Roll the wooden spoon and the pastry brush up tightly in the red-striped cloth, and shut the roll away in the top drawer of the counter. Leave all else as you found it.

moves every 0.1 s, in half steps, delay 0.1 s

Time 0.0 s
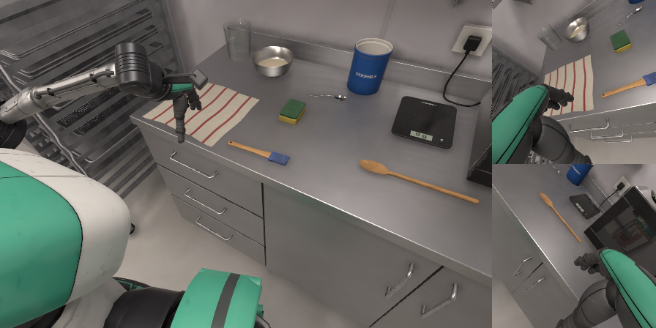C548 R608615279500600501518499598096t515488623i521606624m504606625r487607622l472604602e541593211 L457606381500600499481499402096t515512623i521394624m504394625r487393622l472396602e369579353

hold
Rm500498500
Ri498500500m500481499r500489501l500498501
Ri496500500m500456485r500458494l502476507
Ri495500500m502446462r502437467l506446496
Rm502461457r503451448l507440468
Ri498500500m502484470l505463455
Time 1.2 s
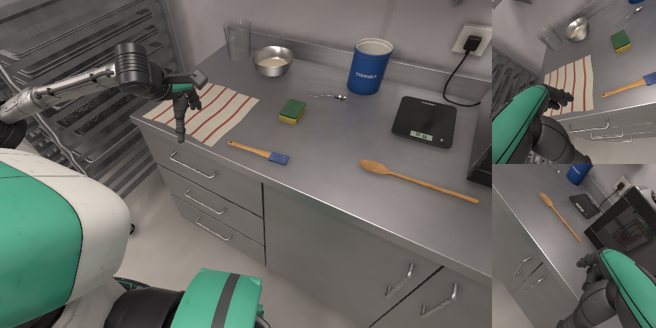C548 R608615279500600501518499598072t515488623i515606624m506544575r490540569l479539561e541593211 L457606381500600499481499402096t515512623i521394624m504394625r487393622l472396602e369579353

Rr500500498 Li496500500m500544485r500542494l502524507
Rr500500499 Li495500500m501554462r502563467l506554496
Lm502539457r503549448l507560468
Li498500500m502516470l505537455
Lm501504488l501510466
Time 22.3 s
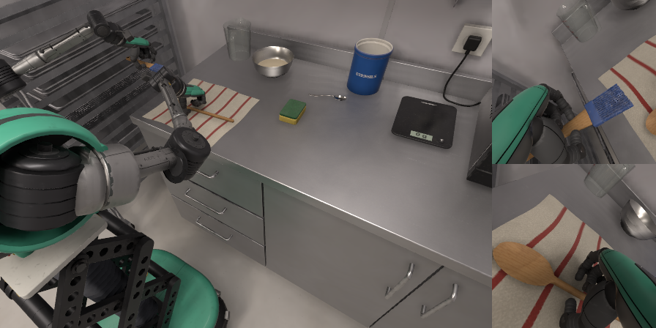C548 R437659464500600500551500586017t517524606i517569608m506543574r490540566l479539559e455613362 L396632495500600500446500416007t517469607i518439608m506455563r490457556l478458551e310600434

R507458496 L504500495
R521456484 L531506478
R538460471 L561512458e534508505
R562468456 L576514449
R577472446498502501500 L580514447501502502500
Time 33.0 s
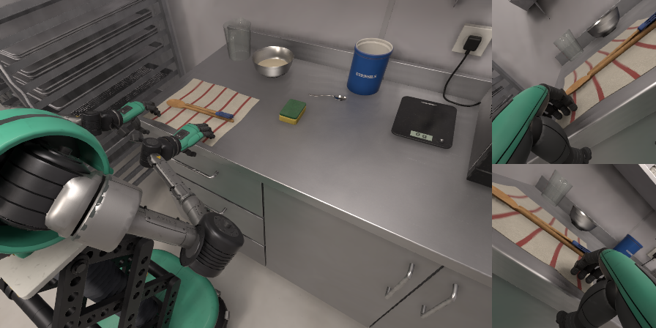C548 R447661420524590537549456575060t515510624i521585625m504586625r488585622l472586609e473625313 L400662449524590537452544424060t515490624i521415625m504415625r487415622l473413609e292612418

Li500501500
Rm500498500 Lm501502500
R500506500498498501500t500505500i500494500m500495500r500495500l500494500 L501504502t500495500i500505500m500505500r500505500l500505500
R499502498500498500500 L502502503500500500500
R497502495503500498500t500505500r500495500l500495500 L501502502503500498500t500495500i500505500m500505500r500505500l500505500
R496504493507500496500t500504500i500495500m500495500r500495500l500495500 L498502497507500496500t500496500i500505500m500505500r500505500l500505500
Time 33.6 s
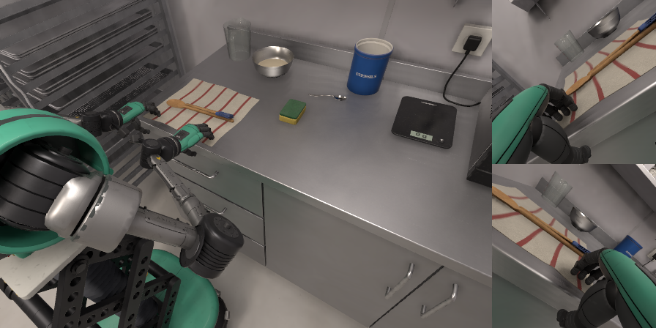C548 R447661419525589538548455575055t515513624i521583625m504584625r488581622l472581609e473625312 L400662449525589538452545425056t515487624i521417625m504416625r487419622l473418609e292612418

R495504492508500495500t500504500i500495500m500495500r500495500l500495500 L495504492510500494500t500496500i500505500m500505500r500505500l500505500
R494504490510500494500i500495500m500495500r500495500l500495500 L494504490512500492500t500496500i500505500m500505500r500505500l500505500
R494504490512500492500t500504500i500495500m500495500r500495500l500495500 L492504491512500492500t500496500i500505500m500505500r500505500l500505500
R495504492512500492500i500495500m500495500r500494500l500495500 L495504492512500492500t500496500i500505500m500505500r500505500l500505500
R495504492513500491500t500504500i500495500m500495500r500495500l500495500 L495502492513500491500t500496500i500505500m500505500r500505500l500505500e497504495
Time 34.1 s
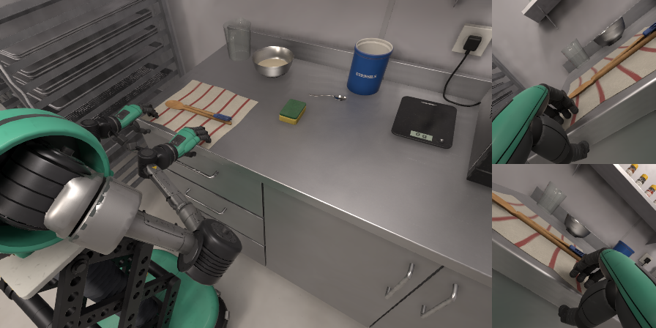C548 R446661418530584546545445570045t515518624i521578625m504578625r488574622l472574609e472627309 L399662448530583546455555430044t515481624i521422625m504422625r487426622l473425609e291613415

R494504490517500489500t500504500i500495500m500495500r500494500l500495500 L494504490517500489500t500496500i500505500m500505500r500505500l500505500
R495504489517500489500i500495500m500495500r500494500l500495500 L493504493519500488500t500496500i500505500m500505500r500505500l500505500
R494502490517500489500t500504500i500495500m500495500r500494500l501495500 L495502492517500489500t500496500i500505500m500506500r500505500l500505500
R494502490517500489500t499504500i500495500m500495500r500493499l501495500 L494502490515500490500t500496500i500506500m500506500r500506500l500505500
R495502492513500491500t499504500i500495500m500495500r500493499l500495500 L495500492513500491500t500496500i500506500m500506500r500506500l500505500
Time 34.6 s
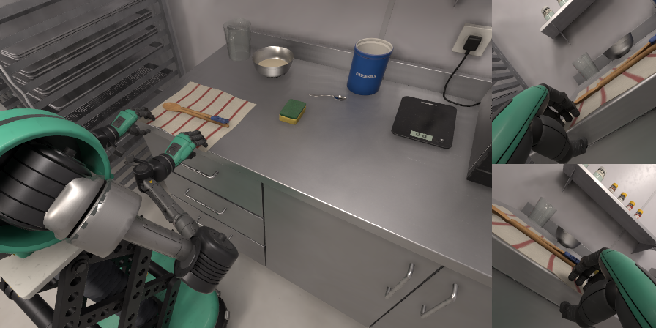C548 R445661416537573558539431561032t516524624i521571625m504571625r488567622l472566609e470628306 L398662446537572558461569439031t515475624i521429626m504429626r487433622l473434609e290615413

R496500493512500492500t500504500i500495500m500495500r500493499l500495500 L496500493512500492500t500495500i500506500m500506500r500506500l500505500
R497498495510500494500t500504500i500495500m500495500l500495500e498498501 L497500495510500494500t500495500i500506500m500506500r500506499l500505500
R497498495508500495500t500504500i500494500m500495500r500494500l500495500 L497498495508500495500t500495500i500506500m500507499r500507499l500505500
R497496495t500504500i500494500m500495500r500494500l500495500 L497496495505500497500t500495500i500507500m500507499r500507499l500505500
R498496497502500499500t500505500i500494500m500495500r500494500l500495500 L497496495t500495500i500507499m500507499r500505500l500505500
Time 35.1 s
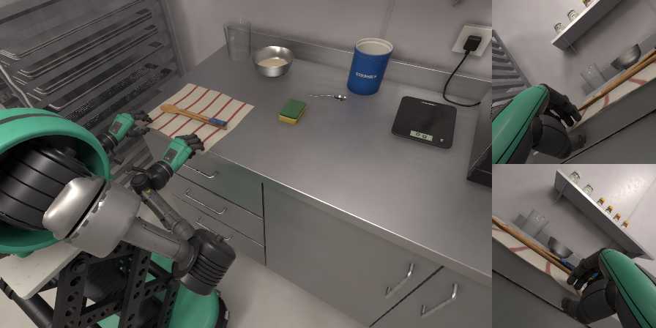C548 R444660414542563565534422553018t515530624i521563626m504563625r487559622l472558609e469629306 L397661444542563565466578447016t515468625i521437626m504437626r487441622l472442609e290617411

R500494496t500505500i500494500m500495500r500493499l500495500 L497496495t500495500i500508500m500506500r500506500l500505500
R499494498t500505500i500493500m500495500r500494499l500495500 L498496497500500500500t500495500i500507500m500506500r500506500l500505500
R500496500t500505500i500493500m500494500r500494500 L500496500t500495500i500508499m501506499r501506500l500505500
R501496502t500505500i500493499m500494500 Lt500495500i500510498m501507499r501505500
Rt500505500i500492498m500494500l501499500 Lt500492499m500507499
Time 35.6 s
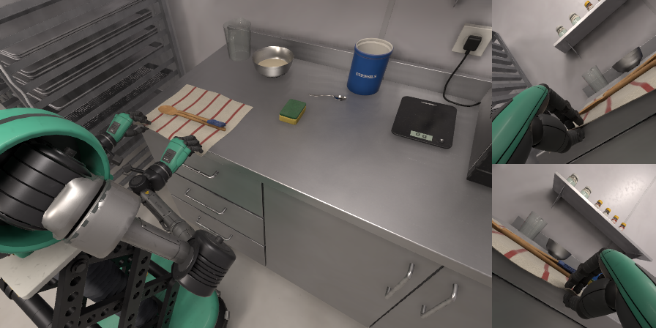C548 R443659413542562566533422553003t515537625i521555627m504556626r487549622l472550609e469629305 L396660444543562566467579448002t515463625i521445627m504445626r487450622l472450609e289617411

R499496498497500502500t500507500m500493499 L497498499497500502500t500495499i499505499m500507499r500502499l501500500
R496492493492500505500t500508499m500492498 L494494494490500506500t500491497i499506498m500504498
R495486492487500509500t501510497i499495498m500496498 L494490490487500509500t501485495i499509497m501505497
R494484490485500510500t501516495i499491497m501495498 L492486488485500510500t502480493i499513495m501506496
R492484488486500511500t502520493i499488496m501494497 L492484488485500510500
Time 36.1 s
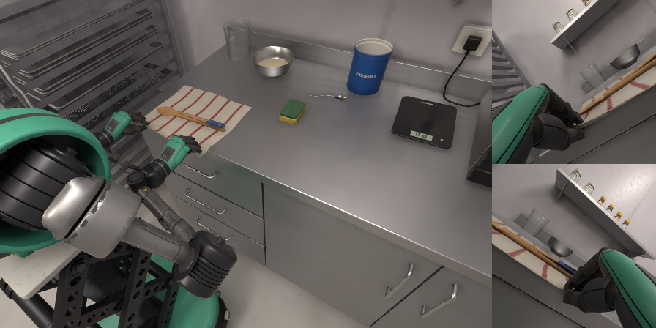C548 R442657412540568562536426557000t515538626i521552626m503550627r487547622l473549609e470628304 L395658442540567562464574444000t515462625i522447626m504448626r488453621l473451609e288614411

R494484490485502510500 L494482490485500510500
R495486492490500506500 L495488492488500508500
R498492497495500503500 L498494497
hold
R500500500
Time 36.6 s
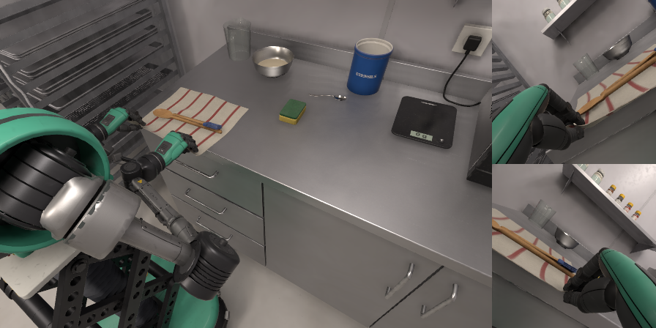C548 R441654410535576554541436564000t515538626i522550625m504551627r487547622l473549609e471627303 L394655440535576555459565436000t515461625i523448626m504449626r488453621l473451609e285611412

hold
hold
R511478514490500506500 L503474508487500509500
R522458531480500513500e519486533 L508450516475500516500
R527454542473500517500t501520493e520484546 L515450524470500519500
R529460546471500518500e514486552 L520462532468500520500
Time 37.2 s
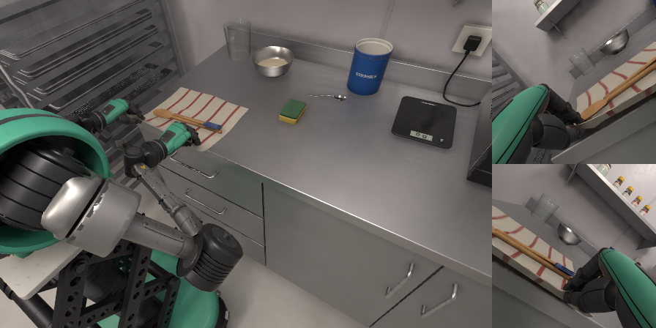C548 R443649414530584546545445570000t515538626i522550625m504551627r487547622l473549609e473626307 L395649442529584545455554429000t515460625i523448626m504448626r488453621l473451609e285608415

R531464549470500519500e512486559 L524468537470500519500
R534472549468500520500e509484563 L525474539470500519500
R535478551468500520500e504482566 L528480544468500520500
R534486554470500519500e500482567 L531488549468500520500
R536498556470500519500e495482567 L533498552470500519500
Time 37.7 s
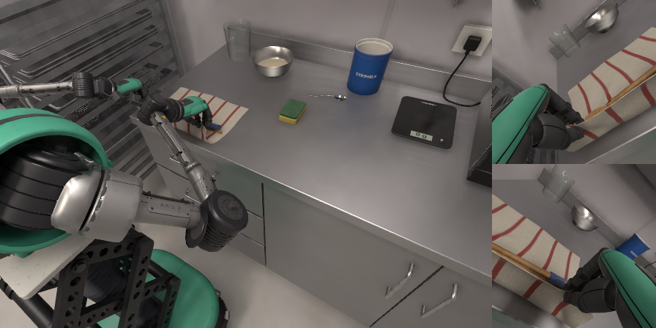C548 R451641426513597520552477582000t515539626i522550625m504551627r487547622l473549609e476621323 L401643452512598518447522418000t515460625i523448626m504448626r488453621l473451609e295605424

R539508558468500520500e492480569 L533508552470500519500
R539516558468502520500 L534514554469500518500e570498529
R537522555470502519500 L532520551470500517500
R530528543476500515500 L526526540476500515500
R523530533481500512500 L519530530483500511500
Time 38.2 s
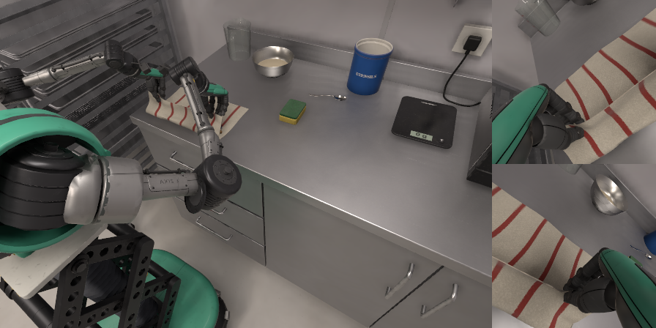C548 R461646441493599489553514584000t515539626i522550625m504551627r487547622l473549609e472615345 L411647466493599488446486417000t515460625i523448626m504448626r488453621l473451609e317606433

R518534524485500510500 L515530524487500509500
R515532519488502508500 L513528520488500508500
R509522511493502504500 L508520512492500505500
hold
hold
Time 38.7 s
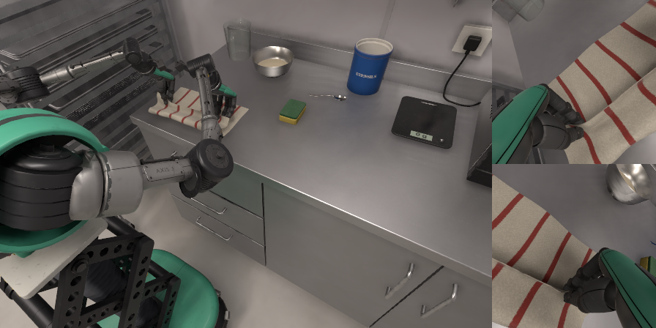C548 R464652446486597479552525581000t515539626i522550625m504551627r487547622l473549609e468612351 L413653470487597479447475419000t515460625i523448626m504448626r488453621l473451609e325606434

hold
hold
R502500499
R503500501t502518493i498491496m500495497r500501500l499501500 Lt502484494i497511496m500505497r500499500
R503502501t501508496i499500499m500503498r499508501l499506501 L501500502t501494497i498502499m500497499r499492501l499494501
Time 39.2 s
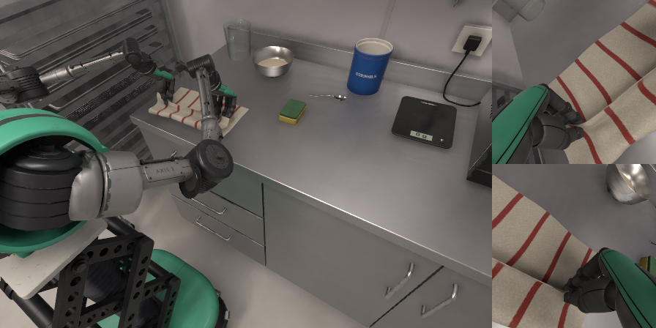C548 R464652445486597480553525581000t515539626i522550625m504551627r487547622l473549609e468613351 L413653470487597479447475419000t515460625i523448626m504448626r488453621l473451609e325606434

R502502503t501492498i500514501m500516500r499521502l498517501 L502500503t501509499i499486501m500487499r499483501l498482501
R504502502t501484499i500521501m500519499r499521500l499522500 L500502504t501518499i499485499m500485499r500481500l499476500
R502500503t500482500i500522499m500516500r501513499l501515499 L502502503t500519500i500481498m500485500l501483499
R502500503t500489501i500512499r501507498l501508499 L504502502t500511500i500489498r501490499l502492499
R502500503t500496500l501504499 L504500502i500494500l501497499
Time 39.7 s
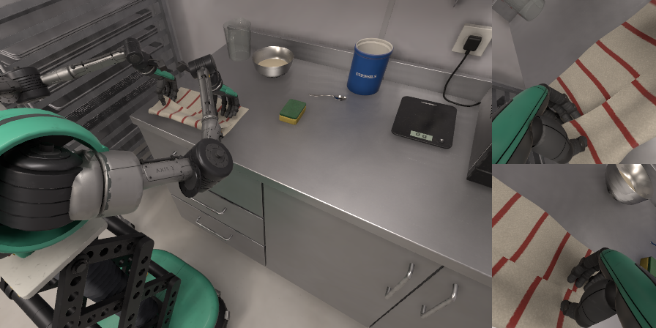C548 R464652446486597479553525581032t515523624i521571626m504570625r487569622l472571610e468612352 L414654471487597479448475419031t515477624i521431625m504431625r487432622l472427610e326606434

R499502503 L502500503m500498500
R500502504 L504500507502500499500
R505500508503500498500 L508500512507500496500i500501500
R509498513505500497500 L512500519510500494500
R511500517508500495500 L513500525512500492500
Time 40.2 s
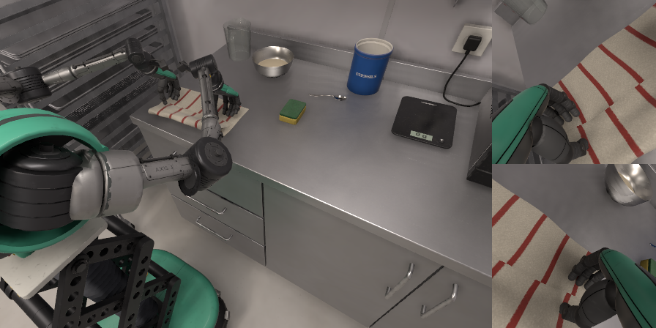C548 R465653448487597481553523582035t515521624i521572625m504572625r487572621l472574609e468612353 L415654473489598482447479418035t515478624i521428625m504428625r488428621l472425609e327607434

R513498520512500492500 L517496527512500492500
R516496521512500492500 L520488532512500492500
R518492524512500492500 L524482537512500492500
R520484532513500491500 L529476541512500492500
R524474537512500490500 L529472546512498492500
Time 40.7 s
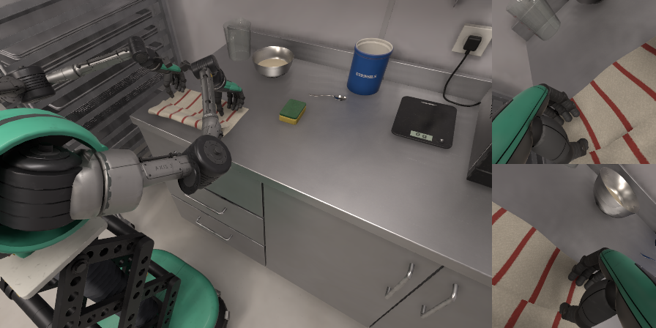C548 R470652455494599491554511583035t515521624i521572625m504572625r487572621l472574609e467611353 L421651482495600492446491416035t515478624i521428625m504428625r488428621l472425609e330606434

R525470539513500491500 L530468547512500492500
R521470536513500491500 L526472540510500494500
R512484519 L514484522
L504494507
hold
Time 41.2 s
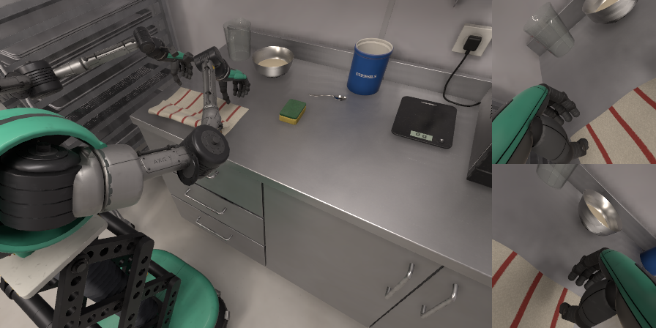C548 R475646463500600500554500584035t515521624i521572625m504572625r487572621l472574609e466608357 L427645492500600500446500416035t515478624i521428625m504428625r488428621l472425609e337603435

R500498500
R500498500
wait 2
R502512503 L500514500e500498500
R505530508498500501500 L502534503498500501500e506502498
R505538508 L503542505
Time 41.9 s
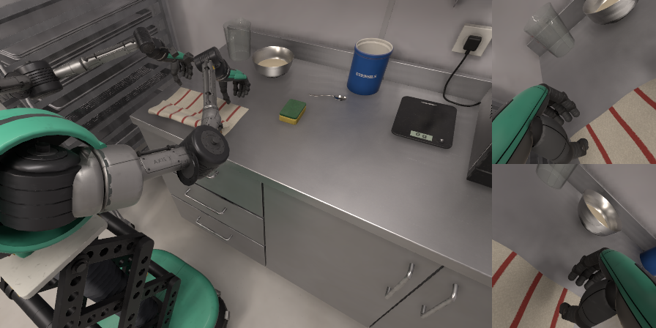C548 R475646463500600500554500584035t515521624i521572625m504572625r487572621l472574609e466608357 L428646492500600500446500416035t515478624i521428625m504428625r488428621l472425609e337603435

R504534507498500501500 L502542503498500501500
R502526503 L502532503
R500520500 L500522500
R500518500 L499518498
R500516500 L497520499
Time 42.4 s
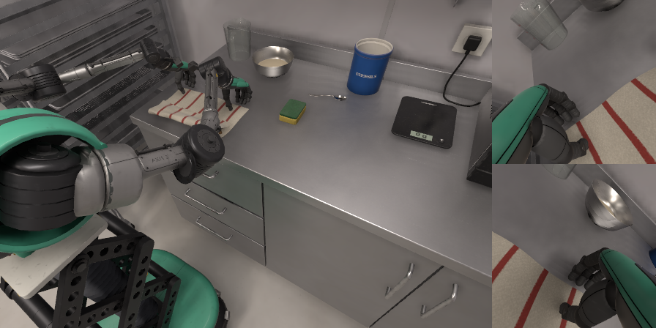C548 R476655465499600499554502584035t515521624i521572625m504572625r487572621l472574609e463609359 L428657493500600499446499416035t515478624i521428625m504428625r488428621l472425609e339606434

R499514498 L500514500
hold
hold
R500508500t500501500i500499500m500499500l500498500 Lm500501500l500502500
R500504500t500505500i500496500m500495500r500496500l500494500 L501506502t500496500i500504500m500505500r500504500l500505500
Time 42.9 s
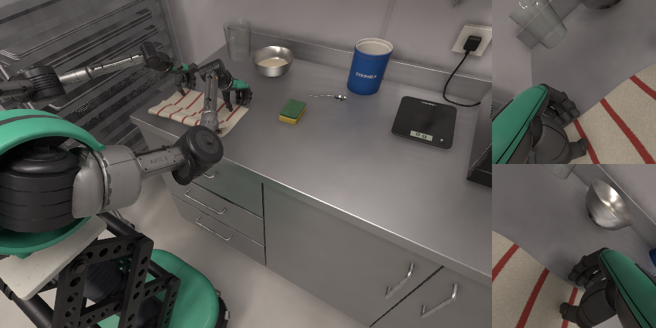C548 R476656465500600500554501584035t515522624i521572625m504572625r487572621l472574609e463609359 L428658493500600499446500416035t515478624i521429625m504428625r488428621l472425609e339606433

Ll500505500
Rt500505500i500495500m500495500r500496500l501495500 Li500504500m500505500r500504500l500505500
Rt500504500i500495500m500495500r500496500l501495500 L499506498t500497500i500504500m500505500r500504500l500505500
Rt500504500i500495500m500495500r500496500l500495500 Lt500497500i500505500m500505500r500504500l500505500
Rt500504500i500495500m500495500r500496500l500496500 Lt500497500i500505500m500505500r500504500l500505500
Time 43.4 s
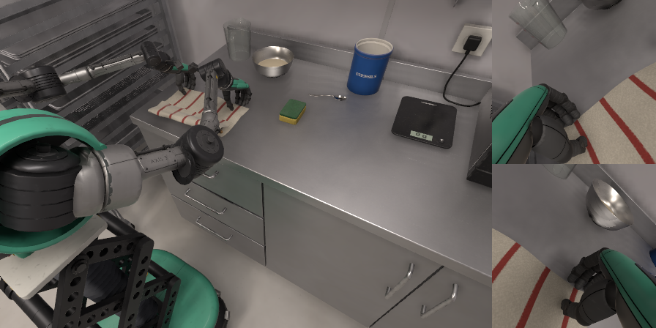C548 R476656465500600499554501584023t515528624i521568625m504564625r487566621l473565609e463609359 L428658493500600499446500416025t515474624i521432625m504435625r488433621l472433609e339606433

Rt500504500i500495500m500495500r500496500l500496500 Lt500496500i500505500m500505500r500504500l500505500
Rt500504500i500494500m500495500r500496500l500496500 Lt500496500i500506500m500505500r500504500l500505500
Rt500504500i500494500m500495500r500496500l500496500 Lt500496500i500506500m500505500r500504500l501505500
Rt500505500i500494500m500495500r500496500l500496500 Lt500496500i500507499m500505500r500504500l501505500
Rt500505500i500493500m500495500r500496500l500496500 Lt500496500i500507499m500505500r500504500l500505500
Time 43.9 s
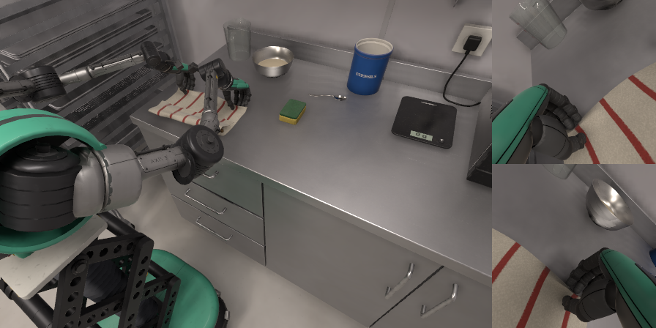C548 R476656465499600499554501584010t515533625i521561626m504556626r487560621l472559609e463609359 L428658493500600499446500416013t515469624i521438626m504443625r488440621l472441609e339606433

Rt500505500i500493500m500494500r500496500l500496500 Lt500496500i500506500m500505500r500504500l500505500
Rt500505500i500492499m500494500r500495500l500495500 Lt500496500i500505500m500505500r500504500l500505500
Rt500506500i500492499m500494500r500495500l500495500 Lt500495500i500505500m500505500r500504500l500505500
R501504497t500507499i500493498r500495500l500495500 L497504499t500495500i500506500m500505500r500504500l500504500
R498492494t500507498i499495498m501497498r500494500 L497492495t500495500i500506499r500504500
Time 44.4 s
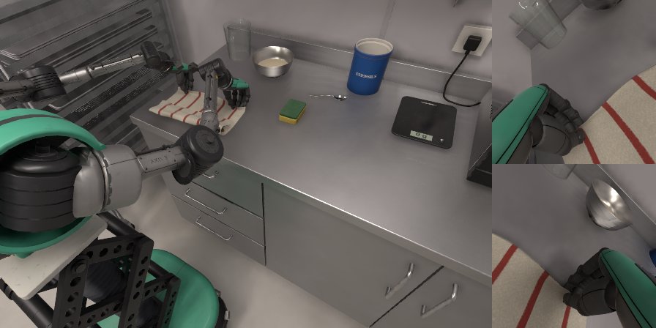C548 R476655465499600499554501584000t515537626i522553626m503550627r487553621l472552609e463609359 L428658493500600499446499416001t515464625i521446626m504450626r488446621l472449609e339606433

R497480492t501515495i499492497m501494497 L496480493t500493499i500507498r500504500
R496470493t502521492i499489496m501492496e515490493 L494468494t500494499i500504499r500505500
R495464492t502522492i499488496 L495464492t501490497i500506498m501504498
R495464492 L494466490t501483494i499510496m501506496
R495470492 L495470492t502478492i498512495m501507496
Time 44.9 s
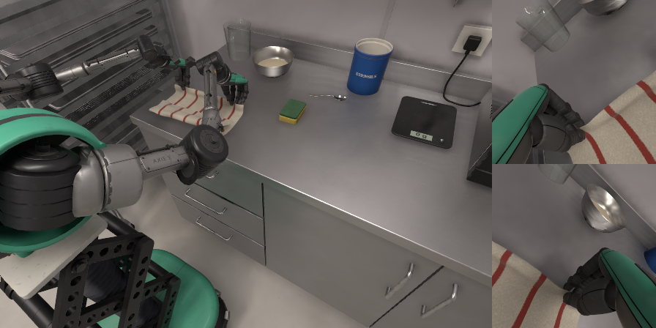C548 R475649463499600499554501584000t515537625i522551626m504550627r487547621l472549609e466608358 L427651491500600499446499416000t515464625i522449626m504451627r488453621l472451609e337605434

R497482495i498489496 L497480495
Rm501491496
hold
Rt502523492
R498496497 L498496497
R487480480507500496500 L488476481507500496500
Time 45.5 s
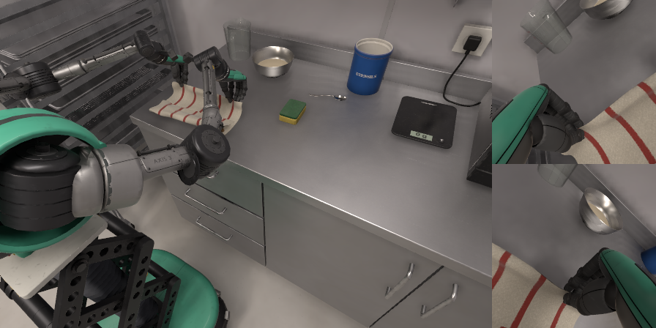C548 R475646462499600499554502584000t515537626i521551626m504550627r487547621l472549609e467607357 L426648491500600499446499416000t515463625i520449626m504451626r488453621l472451609e336604435

R473466458513500491500i499488495 L476456466513500491500
R463462443515500490500 L469452451515500490500
R461466439513500491500 L464460444513500491500e433498495
R462476441510500494500 L463474443510500494500e436496493
R464484444507500496500 L463484443508500495500
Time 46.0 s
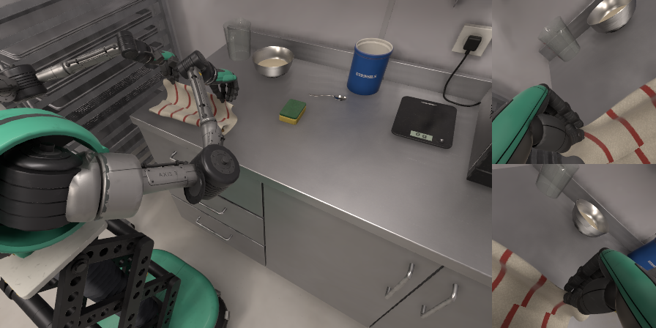C548 R468638452506599510554489583000t515538626i521551626m504550627r487547621l472549609e472613345 L420638481507599510447512416000t515463625i520449626m504451626r488453621l472451609e322605434

R464492444507500496500 L463492443507500496500
R461494442507500496500 L462496441507500496500
R460502440508498495500 L460506438508500495500
R461510439508498495500e510514453 L457518437510500494500
R462522441507500493500e507514451 L460530440513500494500
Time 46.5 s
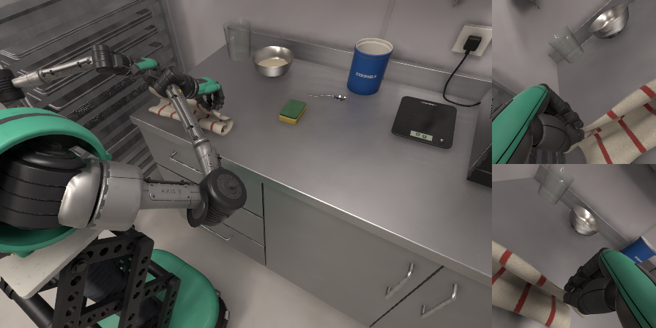C548 R458636436511598518553479582000t515538626i521551626m504550627r487547621l472549609e475618333 L410636465512598518448522418000t515463625i520449626m504451626r488453621l472451609e306605430

R466530446509500492500e500516452 L466536446511500495500
R471530454508500495500 L475532457507500496500
R475530461505500497500 L481532467505500497500
R480528468505500497500 L484530475503500498500
R482530471505500497500 L485532476503500498500
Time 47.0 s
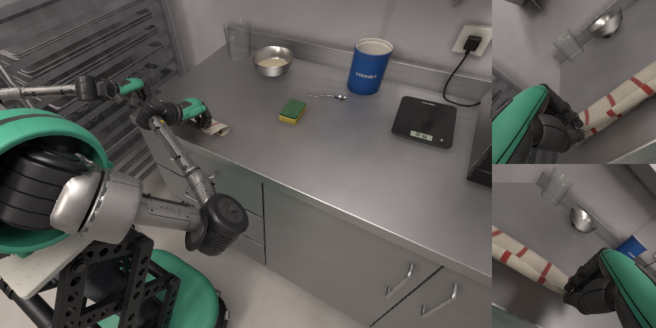C548 R449643423516595526551470580000t515537626i521551626m504550627r487547621l472549609e476622320 L402644452517595527449532420000t515463625i520449626m504451626r488453621l472451609e295606424

R481528474503500498500 L486532478
R483524477503500498500 L486530478503500498500
R491514487 L491518487
hold
R500500500
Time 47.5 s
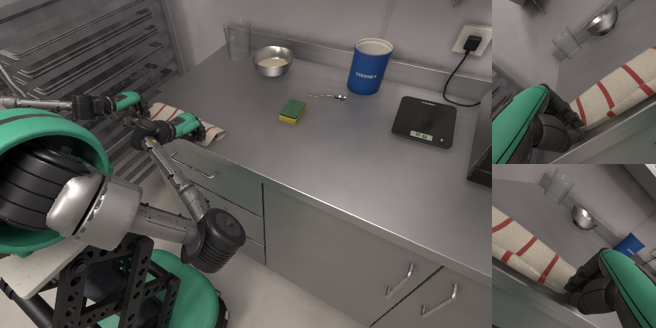C548 R445649417519594529551465579000t515537626i521551626m504550627r487547621l472549609e474624314 L398652447519594529450535421000t515463625i520449626m504451626r488453621l472451609e291608420

hold
R500500500 L500500500
hold
Rt502519493i500491497m501494496r500502501l500502501 L499500498t502482494i501509497m500505497r499498501l500498500
R499502498t501505497i500504500m500507499r499512502l498510502 L499502498t501496497i501496500m500493499r499487502l498490501
R499504498t500488499i500517501m500518499r499522501l499520501 L497504499t500512499i501483500m500482500r499478501l499479501
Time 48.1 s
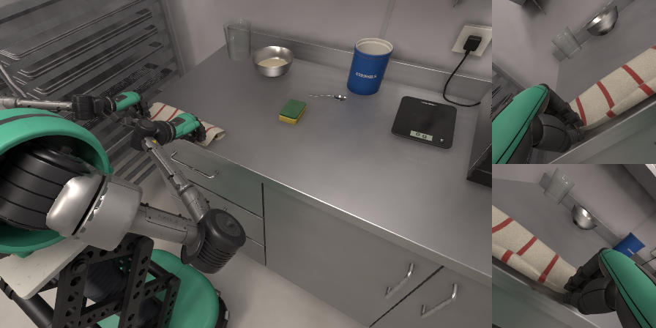C548 R445650417519594529551466579000t515537626i521552626m504550627r487549622l472551610e474624314 L398652447519594529450535421000t515463625i521448626m504451626r487452622l472450609e291608420

R499504498t500482499i500523500m500521499r500520500l500521500 L497504499t500518499i500478499m500478500r500478499l500478500
R498504497t500481500i500519498m500517499r501512499 L499504498t500518500i500481499m500485499r501488499
R498504497t500490500r501508499l501508499 L498504497t500509500i500491499m500491499r501492499l501491499
R499504498t500497500i500503499l501505499 L498504497i500498500
R499504498l501503499 L499504498l501498500
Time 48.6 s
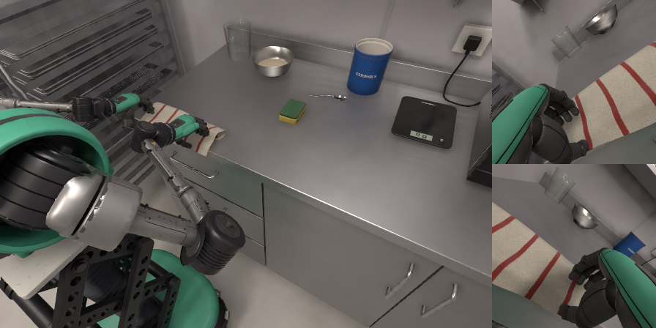C548 R445651416519594529551466579040t515519624i521574625m504574625r487573622l471575610e474625313 L398653446519594529450535421039t515481624i521425625m504427625r487427622l472424609e291608420

R497502495 L497502495
R495500492 L495500489
R492498488 L492494488
R491492487 L491486487498500501500e494486506
R495478492497500502500e507494507 L495470492495500503500
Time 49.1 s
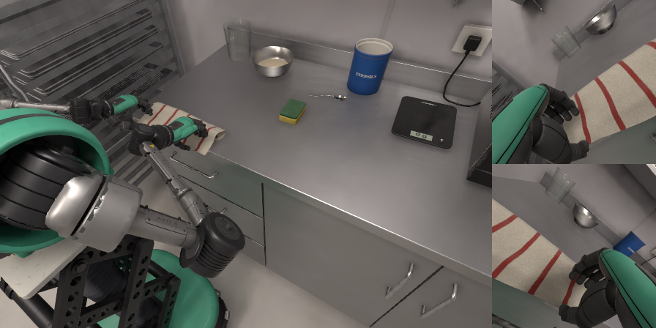C548 R444651414518594529551466579040t515519625i521575625m504575625r487575622l472577609e474625312 L396653444519594529450535421040t515481624i521426625m504426625r488425621l472423609e290608419

R501460502492500505500e510490522 L501454502493500504500
R511450517490500506500e508488535 L511444517492500505500
R522444534490500506500e506486546 L520440532490500506500
R531444544488500508500e505482556 L528440544488500508500
R533442552488500508500e504480559 L532440551488502508500
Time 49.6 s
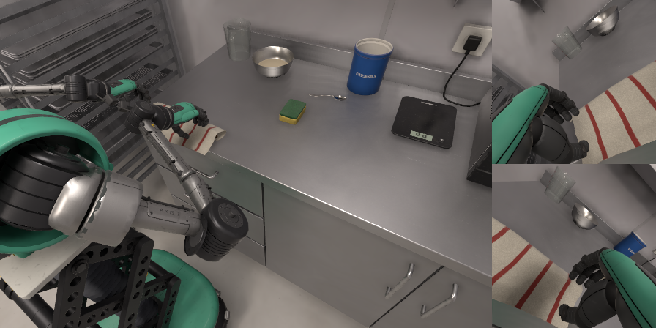C548 R446639418514597522552474581040t515519625i521575625m504575625r487575622l472577609e476622319 L399640448514596522448526419040t515481624i521426625m504426625r488425621l472423609e292603424

R526456540492500505500e501482547 L528454539492502505500
R512478519 L512476519497500502500
hold
hold
hold
